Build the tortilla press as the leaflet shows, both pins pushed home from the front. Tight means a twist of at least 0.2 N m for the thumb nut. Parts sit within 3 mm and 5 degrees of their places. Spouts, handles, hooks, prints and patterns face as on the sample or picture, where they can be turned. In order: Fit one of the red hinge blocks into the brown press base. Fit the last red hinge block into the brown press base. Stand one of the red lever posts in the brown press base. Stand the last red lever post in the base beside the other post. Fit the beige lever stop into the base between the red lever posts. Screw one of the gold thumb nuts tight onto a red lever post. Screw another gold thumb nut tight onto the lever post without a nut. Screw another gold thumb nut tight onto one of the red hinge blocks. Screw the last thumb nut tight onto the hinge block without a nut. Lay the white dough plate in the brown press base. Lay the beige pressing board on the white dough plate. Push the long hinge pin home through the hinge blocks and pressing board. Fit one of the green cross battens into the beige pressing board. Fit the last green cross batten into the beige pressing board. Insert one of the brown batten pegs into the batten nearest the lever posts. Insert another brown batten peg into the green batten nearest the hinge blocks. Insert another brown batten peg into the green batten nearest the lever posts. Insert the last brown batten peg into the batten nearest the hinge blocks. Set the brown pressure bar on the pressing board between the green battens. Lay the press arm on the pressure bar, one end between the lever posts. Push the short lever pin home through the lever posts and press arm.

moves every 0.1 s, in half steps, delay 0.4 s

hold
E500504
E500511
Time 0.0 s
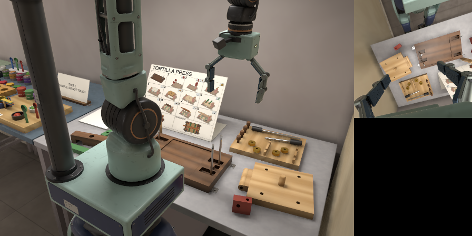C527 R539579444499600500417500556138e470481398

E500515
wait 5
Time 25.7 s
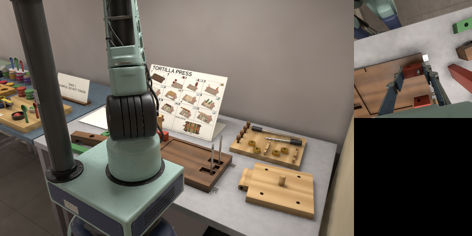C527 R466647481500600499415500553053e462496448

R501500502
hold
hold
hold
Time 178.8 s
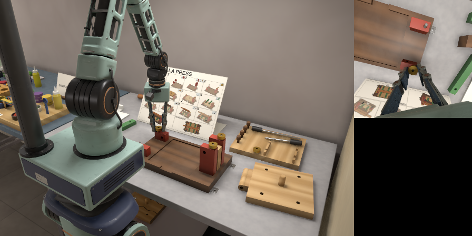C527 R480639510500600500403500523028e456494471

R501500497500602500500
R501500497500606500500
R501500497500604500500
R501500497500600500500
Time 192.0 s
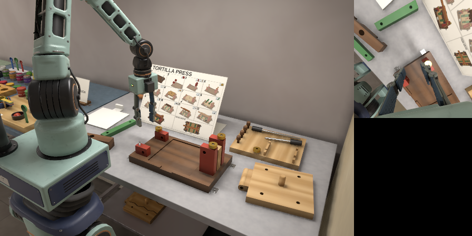C527 R467627503500600499577501563051e416494471

R559504492500486500500
R578506489500482500500
R595508486500478500500
R603510483500476500500
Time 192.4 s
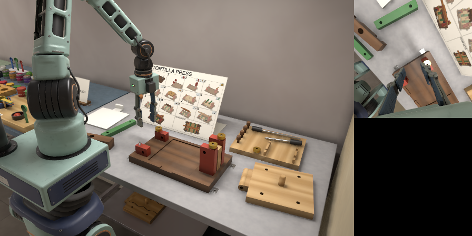C527 R471628503500600499576501565051e418494472

R606510481500476500500
R605508484502476499500
R605508484502476499500
R605508484501476497500
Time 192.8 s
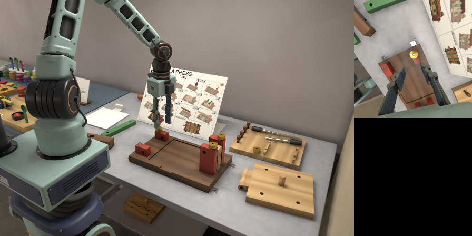C527 R493630499499600499562501578051e431499477

R605508484501476497500
R605508484502474499500
R605508484500474500500
R607508483499476498500
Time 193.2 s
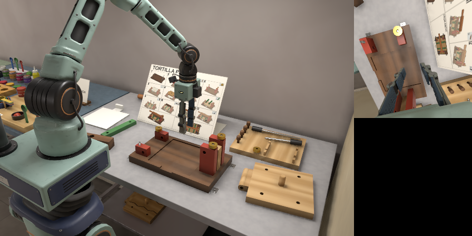C527 R513631496499600499549501587051e448506480

R604508482501476497500e568552493
R605508484502476499500
R605510484502476499500
R604510485501476497500
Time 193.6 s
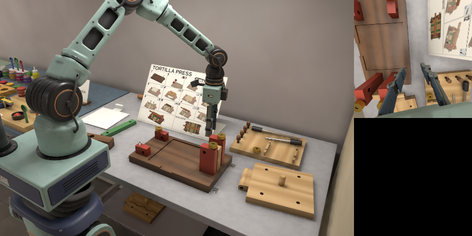C527 R540633492499600499529501596051e465516479

R599508485501478497500
R593506487502478499500
R569506490502484499500
R548504494502490496500
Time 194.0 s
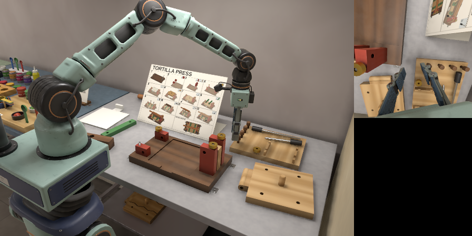C527 R560635488499600499513501599051e481530475

R523500500502494496500
R507498500
hold
hold
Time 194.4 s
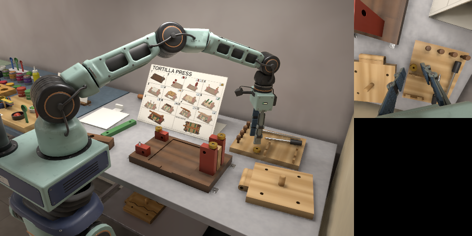C527 R576636486499600499500501600051e493545468

hold
hold
hold
R501500502
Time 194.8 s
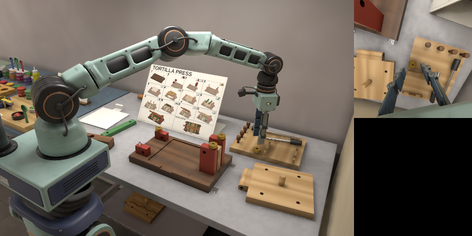C527 R577636486499600500499500600051e493546467

hold
hold
hold
hold
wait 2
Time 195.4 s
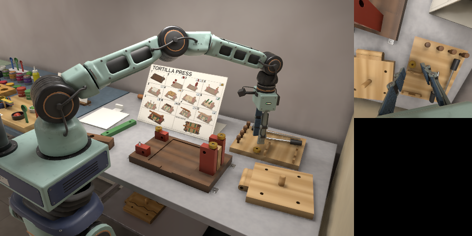C527 R577636486500600500499500600051e493546467

R500516500
R501532497
R501546497498500501500
R502548499
R500544500
R499536498
R500518500
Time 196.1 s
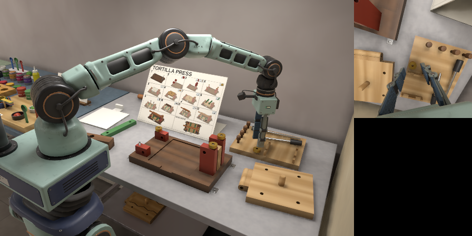C527 R577644485499600499499501600051e494549467

hold
hold
R500500500
hold
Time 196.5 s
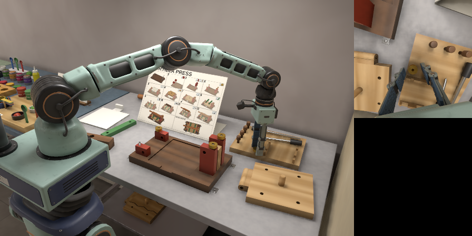C527 R577650485499600499499501600051e495553467

hold
hold
R499500498
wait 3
R502500499500500500460
R502500499500500500460
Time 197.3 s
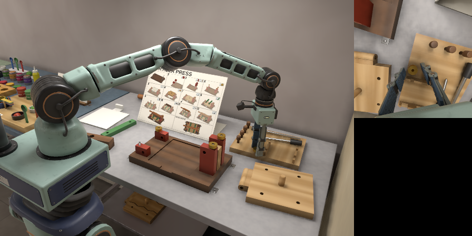C527 R577650485499600499499501600051e495553467

R500500500500500500460
R500500500500500500460
R500500500
hold
hold
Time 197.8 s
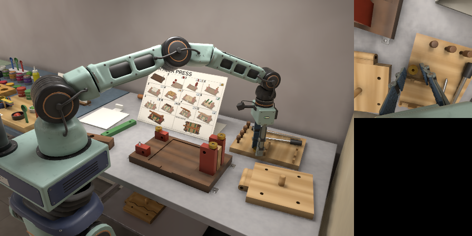C527 R577650485499600499499501600028e495553467

hold
R500484500
R493470500500496500500
R461468498500474500500
R428476498500452500500
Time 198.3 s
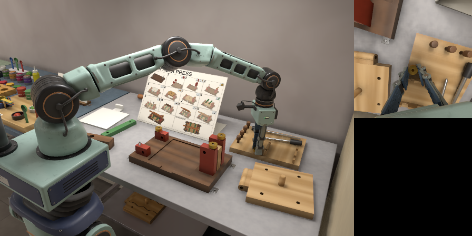C527 R577650485499600499499501600027e495553467

R406480500500440500500e438396522
R397482498498436501500e437404513
R394486496497434502500
R391486495498432501500
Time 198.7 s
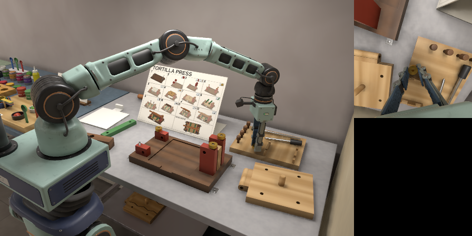C527 R571645485500600500485500599027e489539470

R394486496499432503500
R394486496499432503500
R395486497499432503500
R395484497498432501500
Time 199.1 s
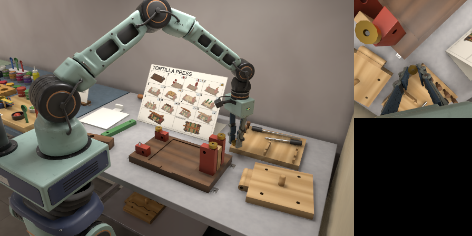C527 R549641485501600500440501580027e476518470

R395486497498432501500
R393486499499432503500
R397484498498434504500
R395484497498432501500
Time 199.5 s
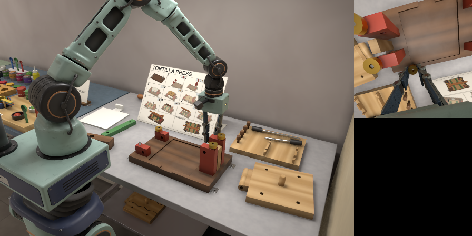C527 R523637484501600500406501534027e464504464

R395486497498432501500
R395486497499432503500
R397486498499434503500
R397486498499434503500
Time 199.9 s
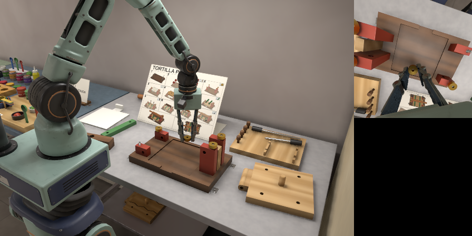C527 R499634484501600500402501482027e452494456

R399490497499436503500
R412496499499444503500
R441512499499464503500
R474524500501484502500
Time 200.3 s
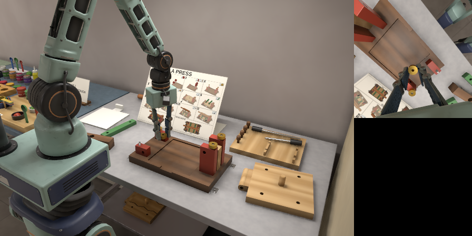C527 R476631483501600500424500435027e441488449

R494520501
R498508501500500500500
R500500500
hold
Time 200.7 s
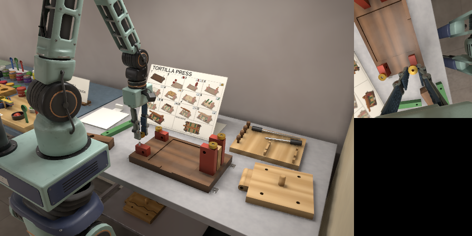C527 R463632483500600500446500416027e437486448

hold
hold
hold
hold
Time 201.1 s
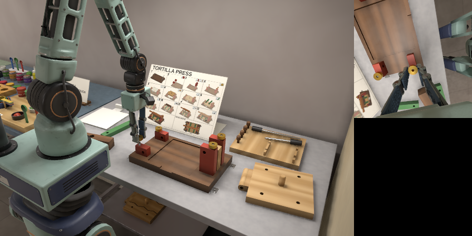C527 R462634483500600500446500416027e438487449

R500502500
R500506500
R500508500
R499508498
R499508498
R500508500
R500510500
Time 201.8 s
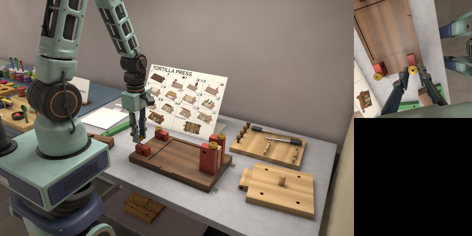C527 R463635483500600500446500416027e439487450

R500510500
R500508500
R500508500
R500506500
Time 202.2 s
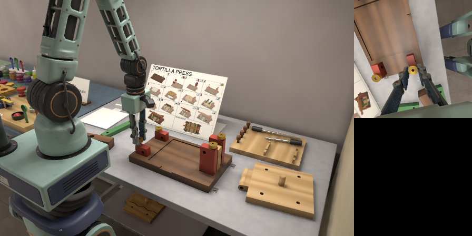C527 R462637483500600500446500416027e440488451

R500500500
hold
hold
hold
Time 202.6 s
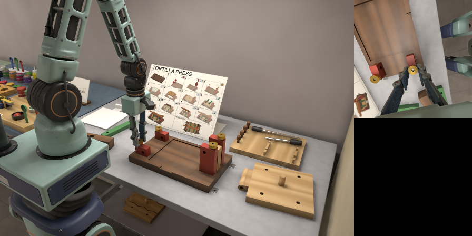C527 R462638483500600500446500416027e441488453

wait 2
R502500499500544500500
R502500499500588500500
R502500499500604500500
R502500499500608500500
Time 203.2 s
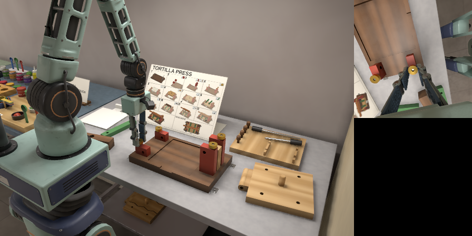C527 R462638483500600500446500416027e441488452

R502500499500608500500
R502500499500606500500
R502500499500604500500
R502500499500606500500
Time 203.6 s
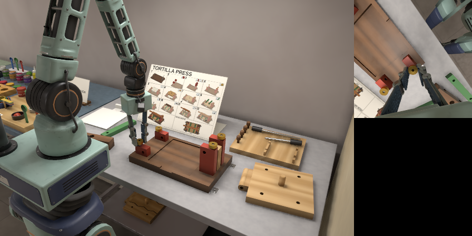C527 R462638483500600500407500463027e437489455

R502500499502604499500
R502500499502606499500
R502500499500606500500
R502500499500604500500
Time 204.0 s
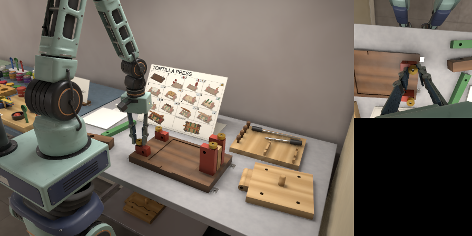C527 R462638483500600499409500541027e434489458

R502500499502604499500
R502500499502604499500
R502500499502606499500e472508522
R502500499502606499500
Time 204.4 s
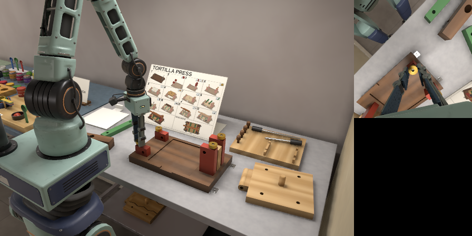C527 R462638483500600499467501594027e429490462

R502500499502604499500
R502500499502606499500
R502500499502604499500
R502500499501606497500
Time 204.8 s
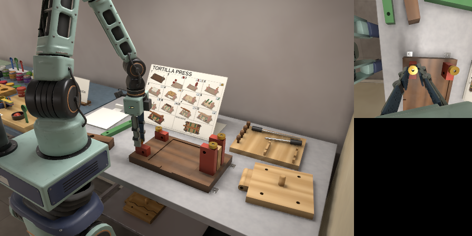C527 R462638483500600499545501590027e424491467

R502500499501604497500
R502500499501606497500
R502500499501606497500
R502500499499606498500
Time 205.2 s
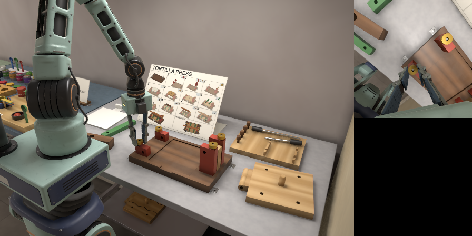C527 R462638483499600500595501530027e418494472

R502500499499606498500
R502500499499606498500
R502500499499604498500
R502500499499596498500e459534533
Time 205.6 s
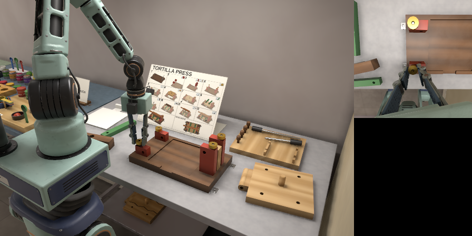C527 R462638483499600500588501452027e411498477

R502500499499560498500
R502500499499520498500
hold
hold
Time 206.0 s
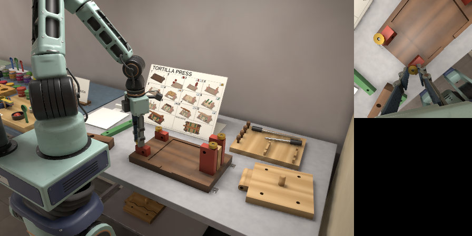C527 R462638483499600500518500402027e402504484

R503500498499494498511
R503500498499484498500
R503500498499450498500
R502500499499414498500
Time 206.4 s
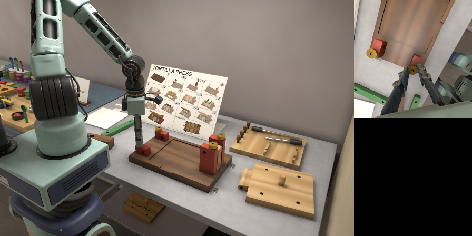C527 R462638483500600500509500400027e401505485

R502500499499396498500
R500500500498392501500
R500500500498394501500
R500500500500396500500
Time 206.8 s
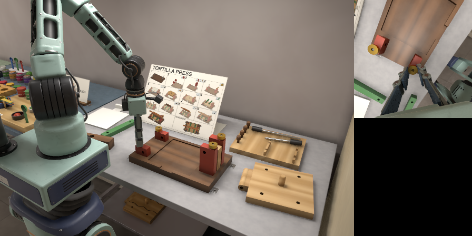C527 R463638483500600500543500410035e405502482

R499500498502396499500
R500500500500394500500
R500500500500394500500
R498500501500396500500
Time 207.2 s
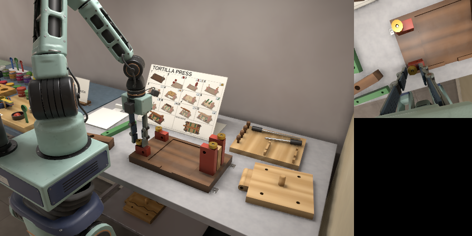C527 R463638483500600499591500460038e413496476

R500500500500396500500
R500500500500396500500
R500500500500398500500
R500500500500398500500
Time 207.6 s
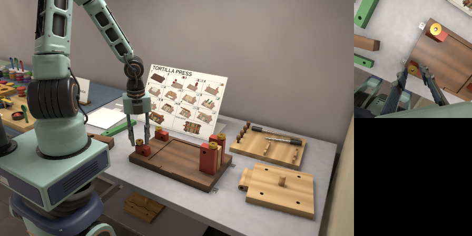C527 R463638483500600500592500538038e421492469

R500500500500396500500
R500500500500396500500
R500500500500396500500e513498487
R500498500499396498500
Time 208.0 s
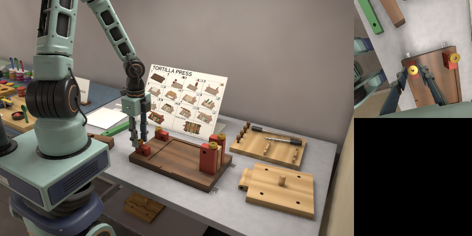C527 R462638483500600500537500593038e427490464

R498498501499398498500
R500500500498396501500
R502502499498396501500
R500500500500394500500
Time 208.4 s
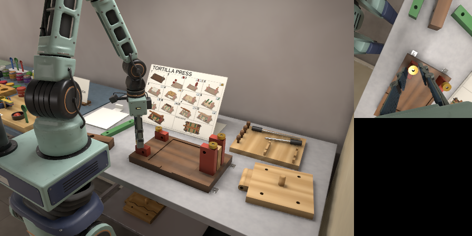C527 R463638483500600500451500587038e430489461

R498500501500396500500
R500500500500396500500
R500500500500396500500
R500500500500398500500
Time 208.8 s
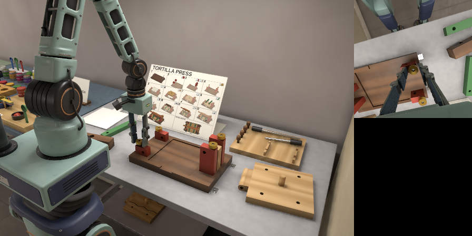C527 R463638483500600500406500535038e435489458

R500500500500396500500
R500500500500402500500
R500500500500440500500
R499500498500478500500
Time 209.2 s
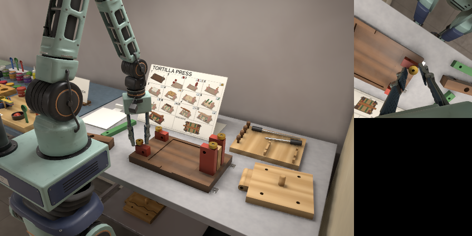C527 R462638483500600500409500458038e439489454

hold
R500500500
R500500500500502500480
R500500500500506500500
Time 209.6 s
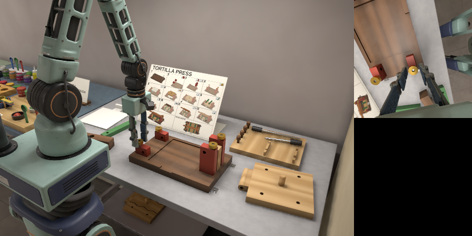C527 R463638483500600499447499415038e441489452

R500500500500516500500
R500500500500550500500
R500500500500584500500
R500500500500602500500
